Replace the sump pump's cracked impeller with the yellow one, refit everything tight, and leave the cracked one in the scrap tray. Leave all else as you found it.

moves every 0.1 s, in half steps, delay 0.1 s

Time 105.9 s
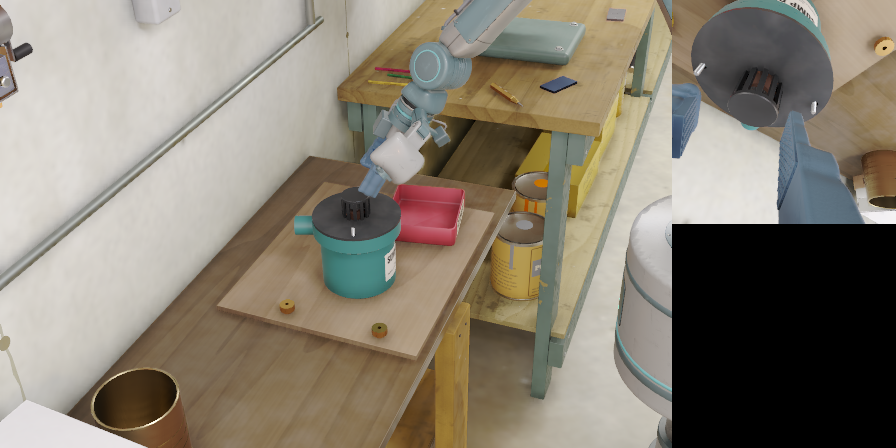C534 R501698574450587502497500400065e599575553

R480538501
R477538501499500501500
R480534501
R483528504
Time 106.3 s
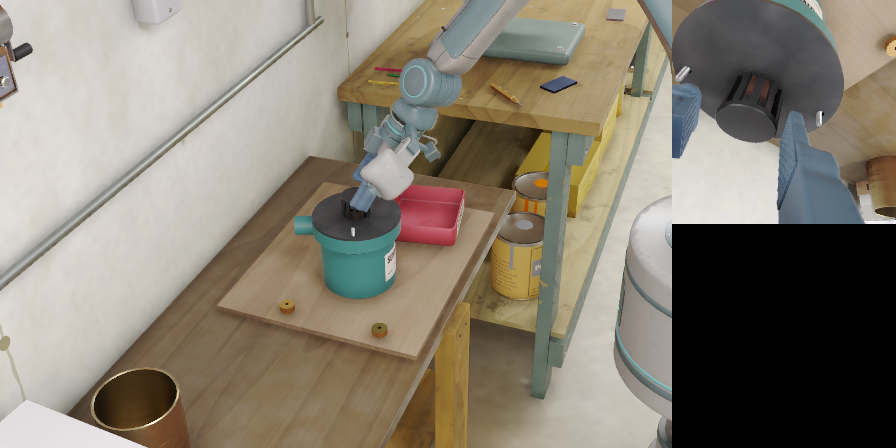C534 R496706574451587502497500400065e591580555

R489518506
R495510509
R499502507
hold
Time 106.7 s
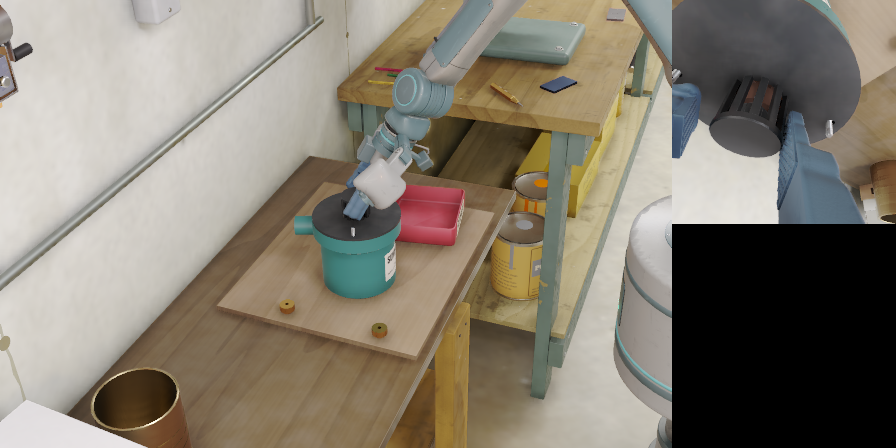C534 R494709576450587502497500400065e588582556

hold
R501498501500500500460
R501498501500500500460
R503498500500500500460
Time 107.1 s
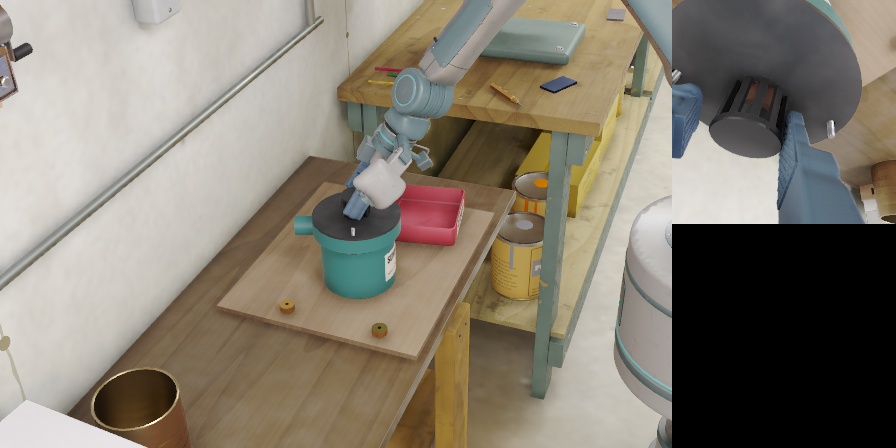C534 R494709576450587502497500400057e588582557

R503498500500500500460
R503498500500500500490
R503498500500500500490
R503498500500500500490
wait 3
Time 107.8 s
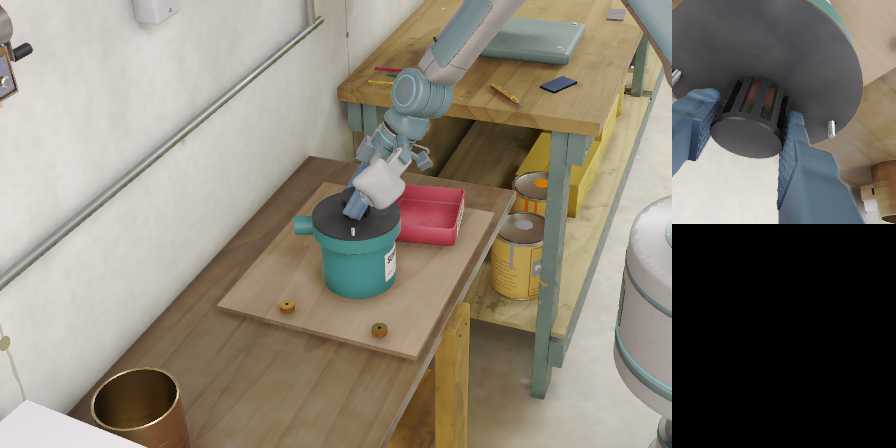C534 R494709576450587502497500400050e588582557

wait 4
R503500500
hold
hold
R503490500
R503478500
R504466501
R506462500
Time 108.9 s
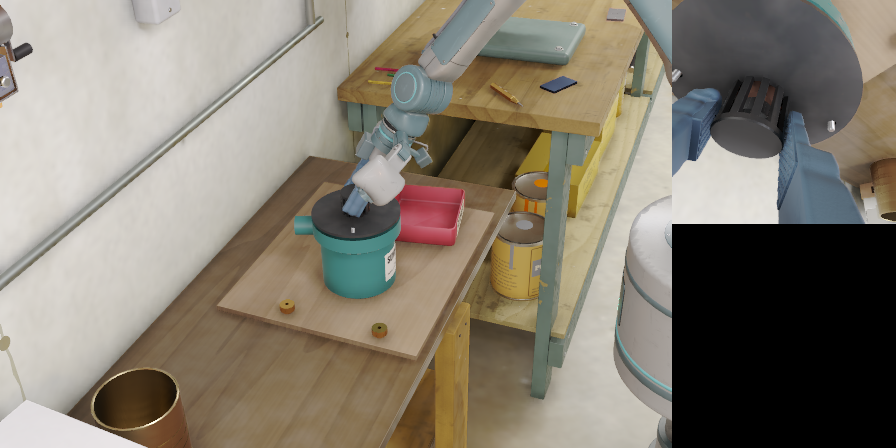C534 R494706576451587501497500400050e590580556

R504458501
R503458500
R501456499
R497456492
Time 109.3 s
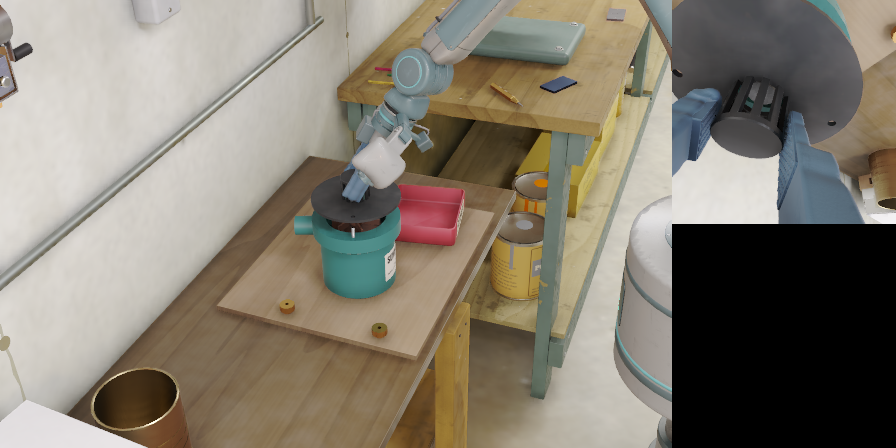C534 R494698576450587501497500400050e594577555

R481464464501492501500
R464474432501486501500
R451486410500482500500
R447490404500482500500
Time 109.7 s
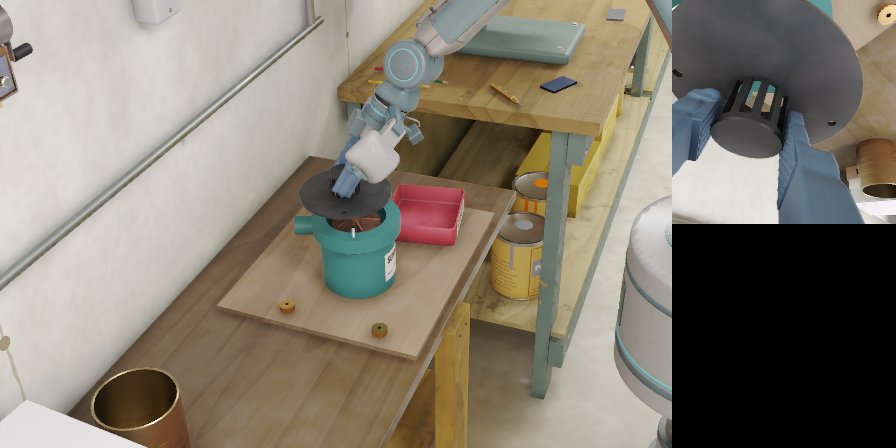C534 R489693566450587499503500400050e595577552

R445492402500480500500
R447494404499482501500
R447500404499482501500
R448510405499482501500
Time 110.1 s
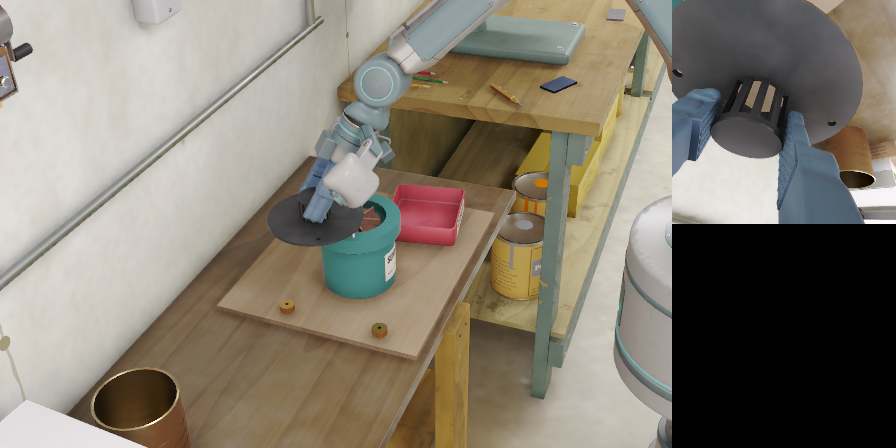C534 R477692546451587493516500401050e588580545

R450528409499484501500
R455544416499486501500
R461564427499488501500
R469578439499490501500
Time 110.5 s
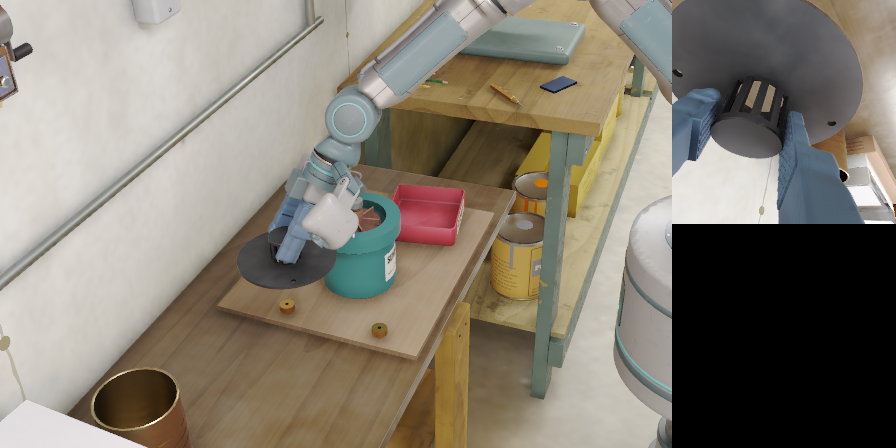C534 R466702526453587487528500404050e575590537

R476592454499494501500
R483598466500496503500
R489604477500496503500
R493604483
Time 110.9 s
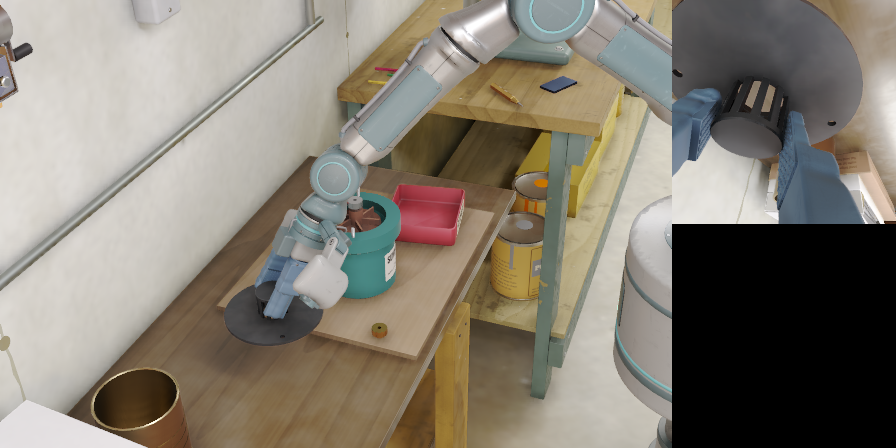C534 R461720518453587485531500405050e566600534

R498600493500498500500
R500592497
R501570501
R503550503499500501500
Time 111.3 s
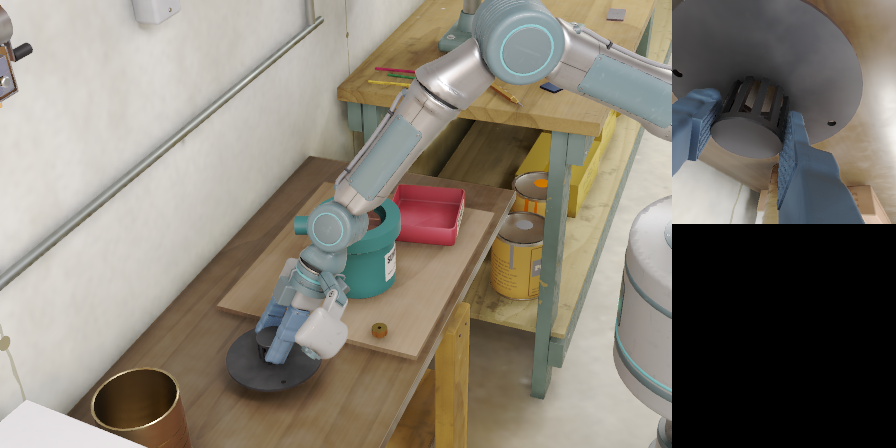C534 R460742516453587484532500405050e556615532

R504530501
R504520501
R504510501
hold
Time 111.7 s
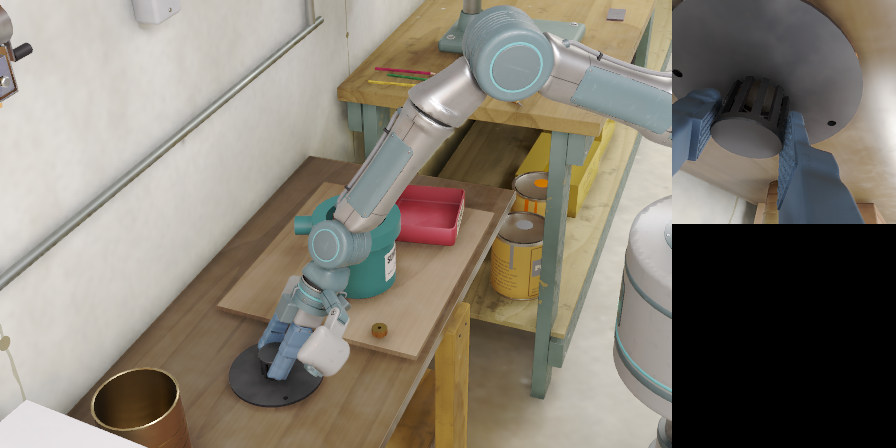C534 R460747516453587484532500405050e554619532

hold
R503500503
hold
R503502500
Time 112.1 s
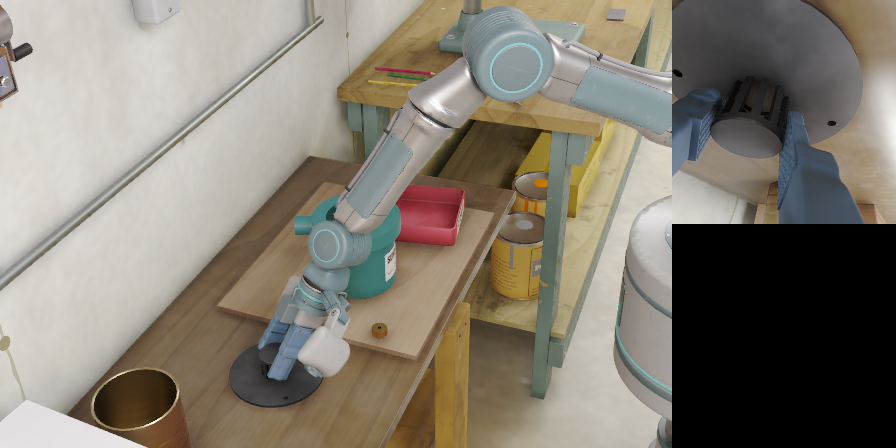C534 R460747516453587484532500405050e554619532

R503502500
hold
hold
R504500501
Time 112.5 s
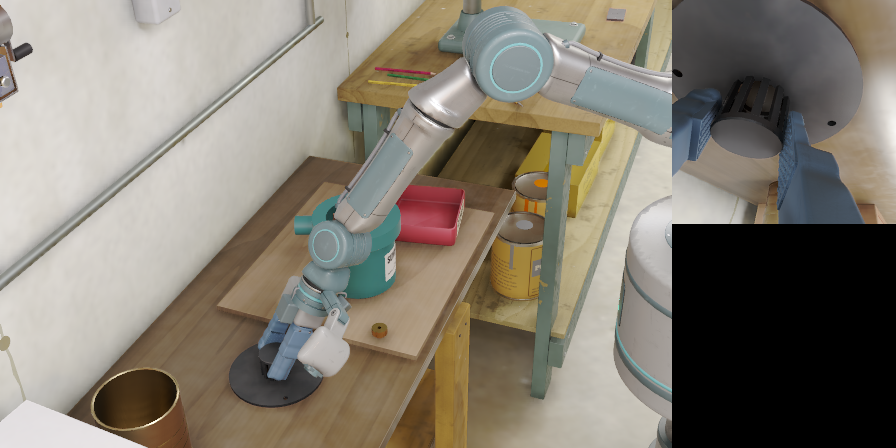C534 R460747516453587484532500405050e554619532

R504500501500500500514
hold
hold
hold
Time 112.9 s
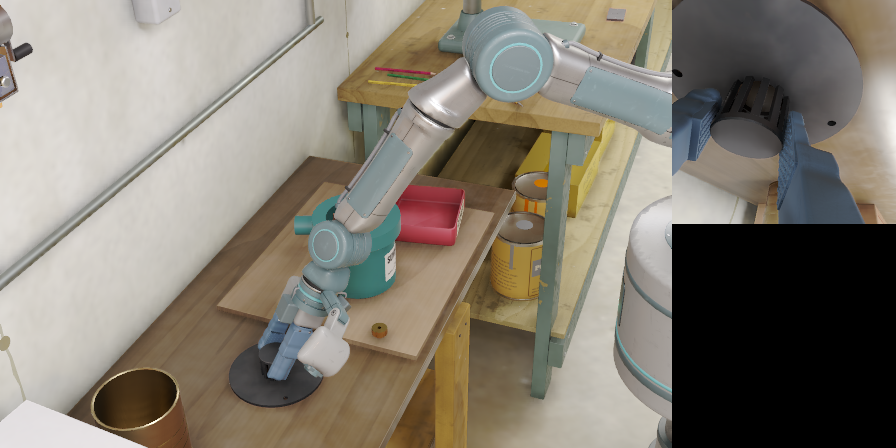C534 R460748516453587484532500405065e554619532

R503496500
hold
R504494498
R507484495
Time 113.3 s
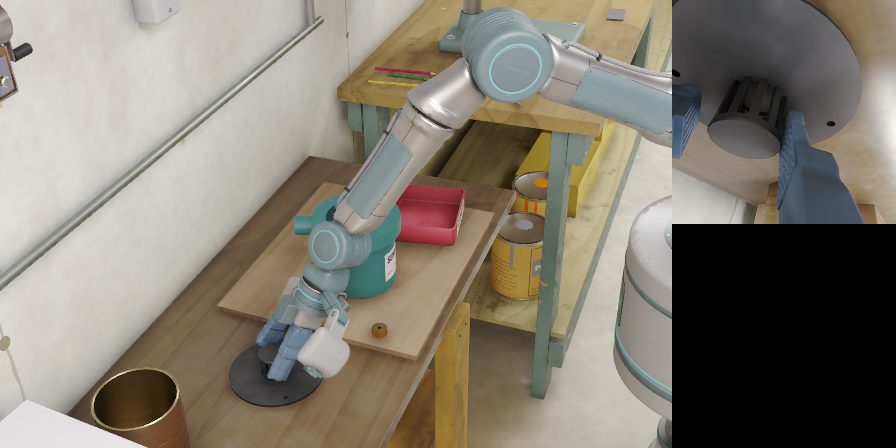C534 R460747516453587484532500405065e554619532

R507470493
R505446494
R507428498499504499467
R506420503491520492500
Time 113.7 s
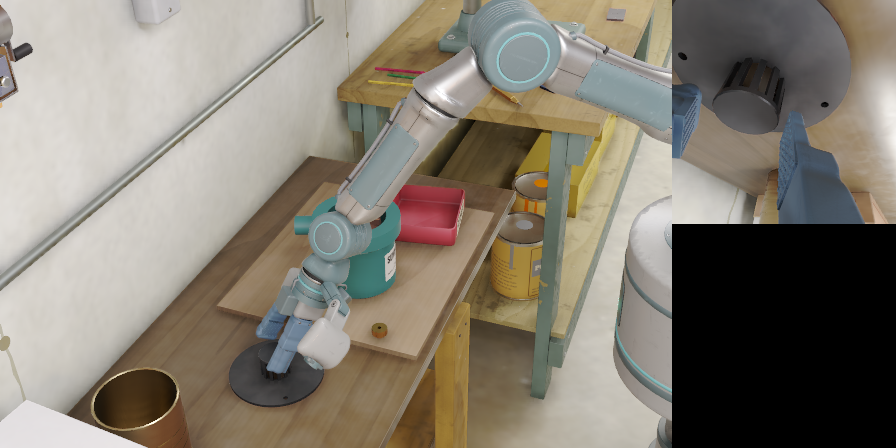C534 R461738514453587484531500405065e557613531

R507424507484540485500
R508426512479556481500
R514422521473570479500
R517422532472582477500
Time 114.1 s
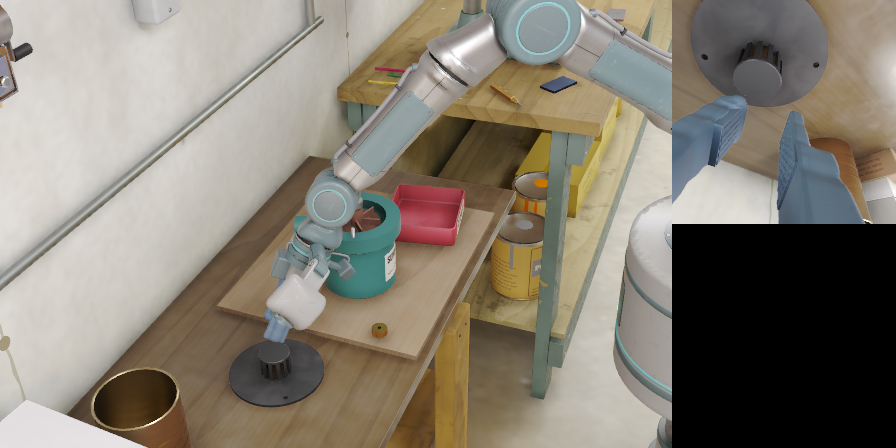C534 R462724516457590487502486401032e562606532

R522428541472586477500
R525438550475588477500
R530446557476592479500
R534454563478594480500
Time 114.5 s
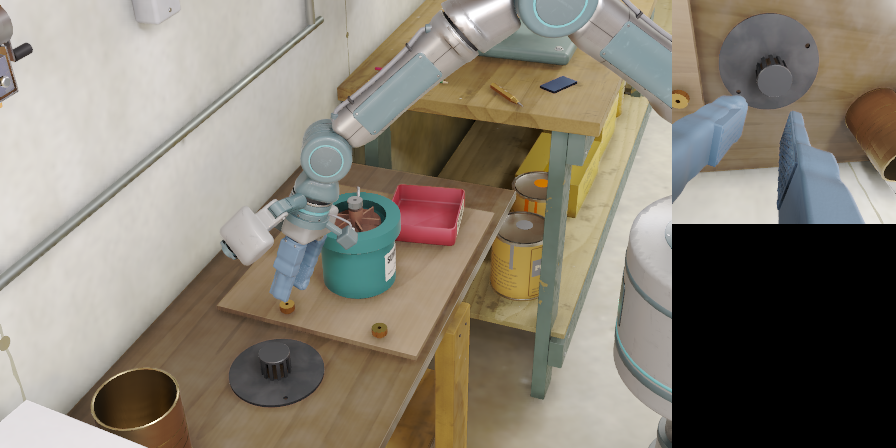C534 R466711525466594492442472423032e567598534

R538460569479594481500
R541466574479596481500
R541472577481598483500
R544478583485600484500
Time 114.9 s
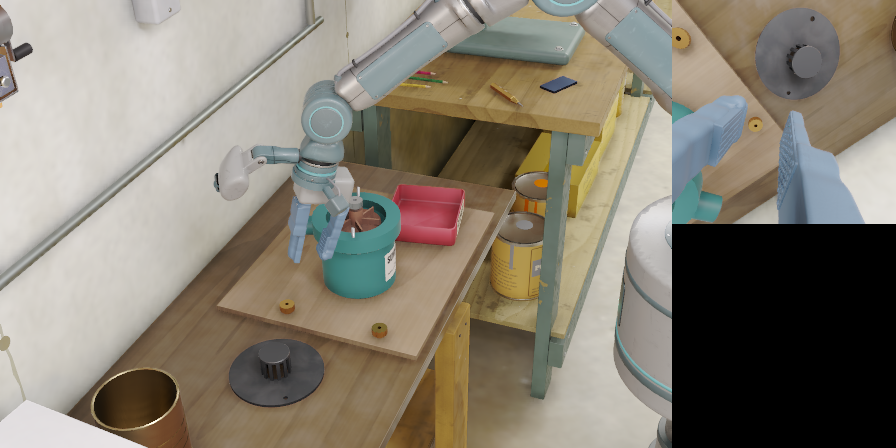C534 R474703541477597497403476492032e573592541

R547482588486600485500
R549486592486602485500
R549490595489604485500
R550494597492606485500
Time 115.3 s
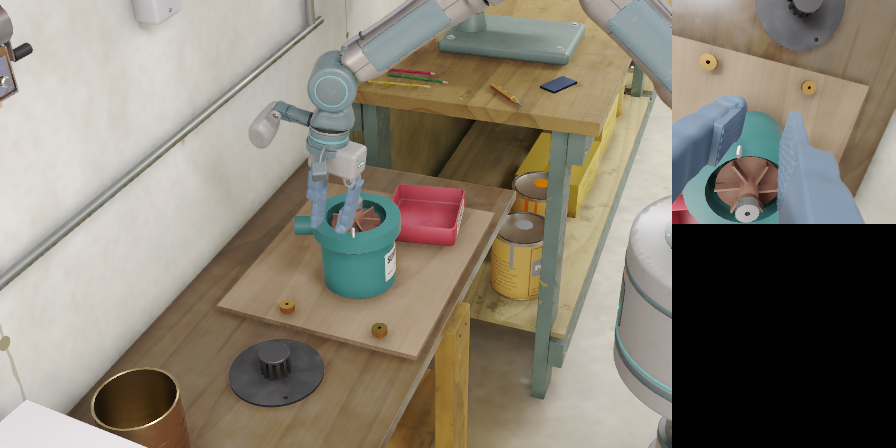C534 R483700558485599500417488554032e575590547

R552496598492606485500
R550496594494600486500
R544498583497588489500
R534498563498570490500
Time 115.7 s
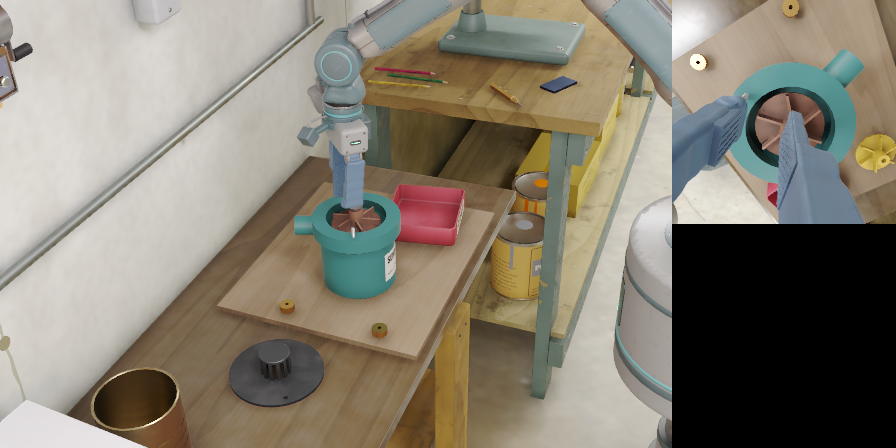C534 R494700579496600500481499598032e577590557

R525498544498548493500
R516498528501528496500
R509498511501512499500
hold
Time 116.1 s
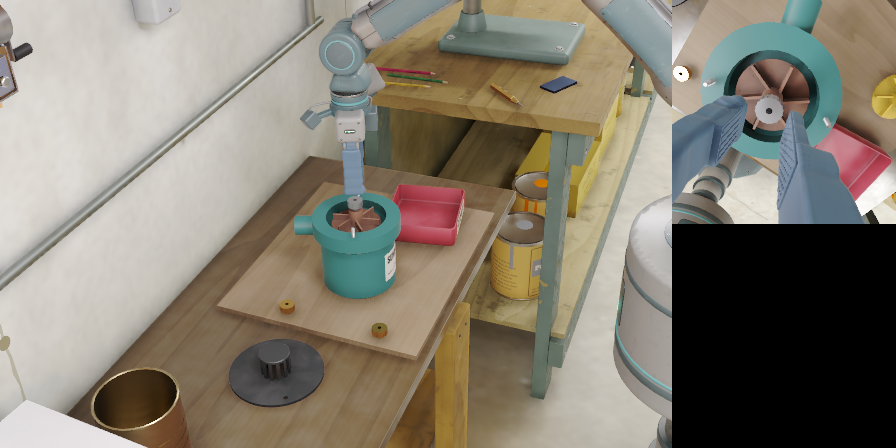C534 R497700586500600500505500600032e578591561

R501498499500500500500
hold
R501504499
R501516499
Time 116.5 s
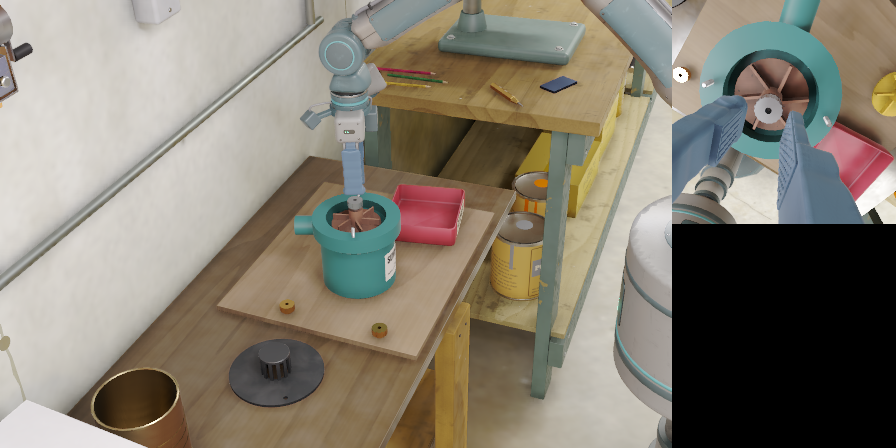C534 R497700586500600500506500600032e578591561

R500528500
R500536500
R501534499
R503524497
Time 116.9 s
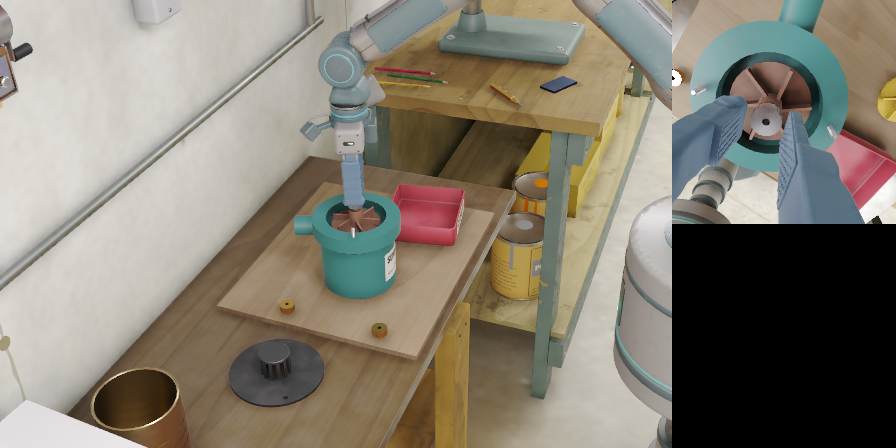C534 R496707586500600500506500600032e575593561

R503512497500500500468
R501504496
hold
R503498497
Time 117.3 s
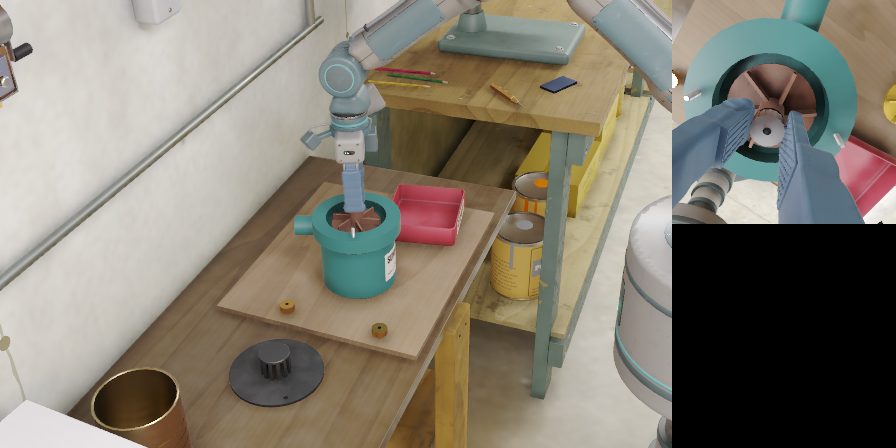C534 R496710585500600500506500600025e574594561

hold
hold
R499498499499470501500
R493498499497438500500
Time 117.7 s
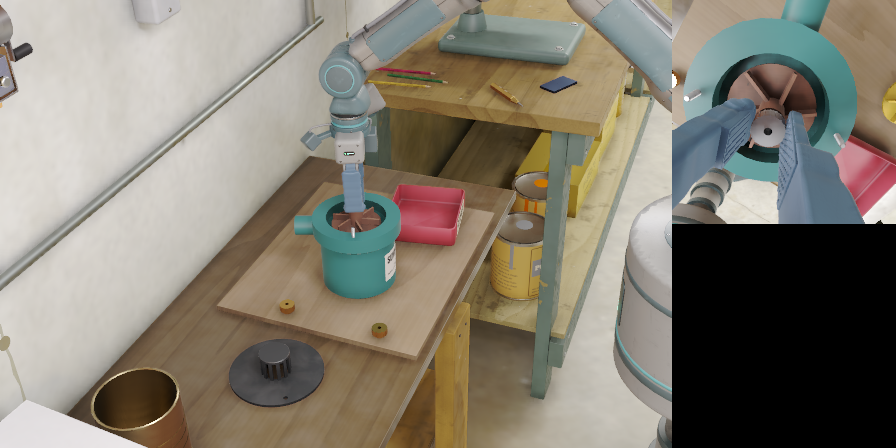C534 R496710585500600501504499600025e574594561

R491498498497406500500
R490498493497388500500
R490498491497380500500
R491498489497378500500
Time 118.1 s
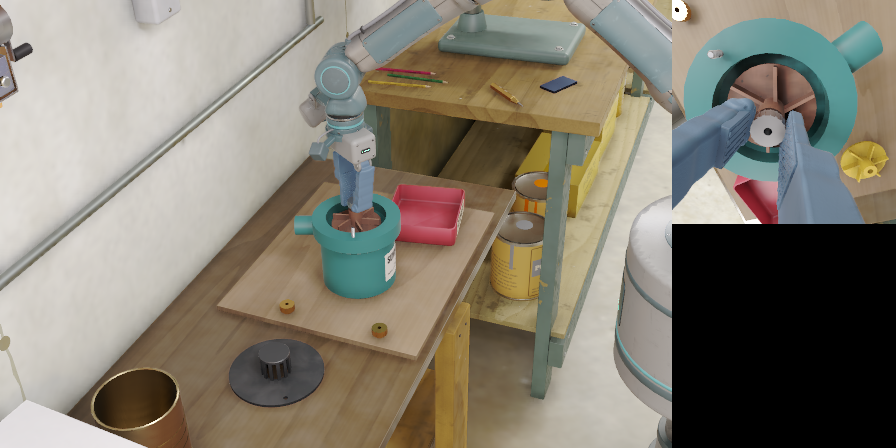C534 R494710584500600501439499579025e573595561

R495498488496378499500
R496498486496378499500
R499498486497378497500
R502498486497378497500
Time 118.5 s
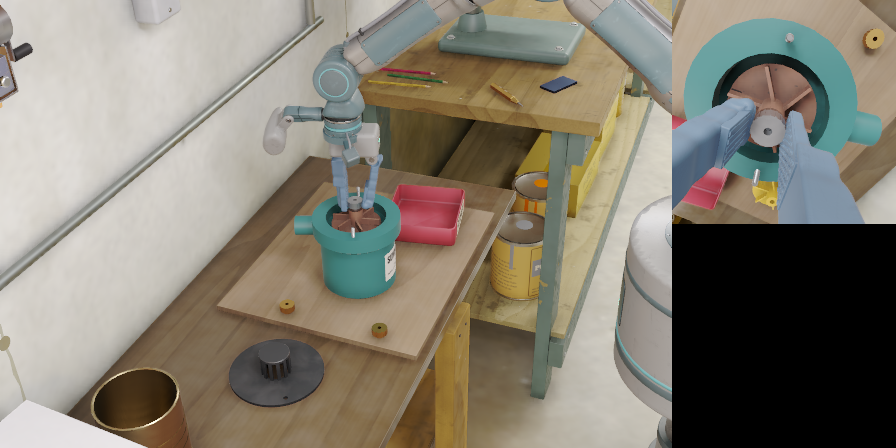C534 R493710582499600501400499503025e572595560

R506498487497378497500
R508498488498376496500
R512498489498376496500
R512498492500378497500
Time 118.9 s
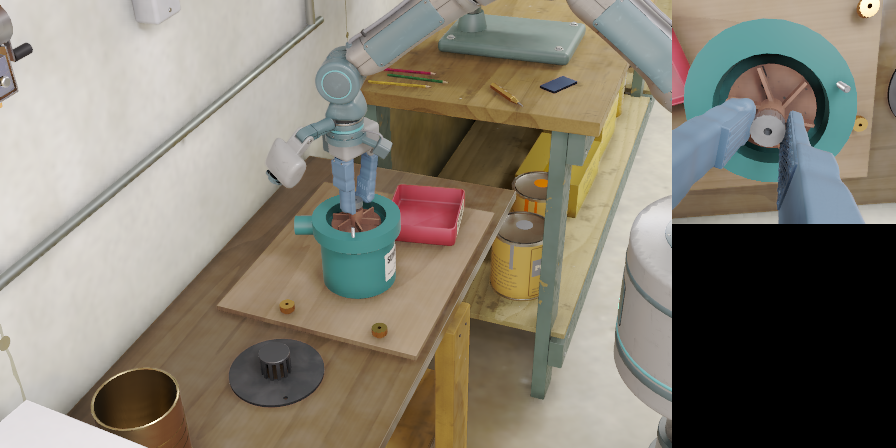C534 R494710579499600500435500424025e573594559

R514498494500378497500
R515498498500378497500
R516498501500378497500
R514498502500376497500
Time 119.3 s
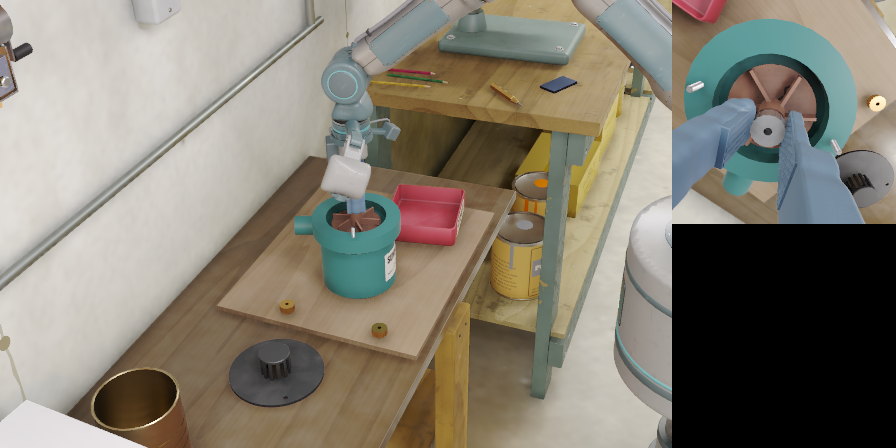C534 R497710579499600500517500401025e575593558

R513498506500376497500
R512498508500378497500
R509498511500378497500
R506498511499378499500
